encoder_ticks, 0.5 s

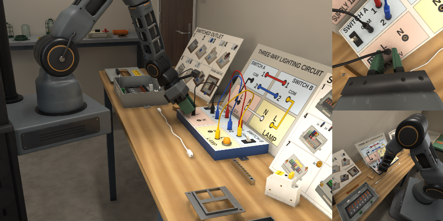R joints 4 35 126 -110 27 151, 487 -112 59, 41 -46 -79, -75 -66 -1, 23. Torso joints 564. Base. Camera -266 -1045 492, 54 77 -35, 82 -57 1
2097,2445,3483,791,2354,3763,23,564,0,0,2048

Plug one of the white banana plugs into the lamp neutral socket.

2071,2340,3547,1003,2305,3567,23,564,0,0,2048
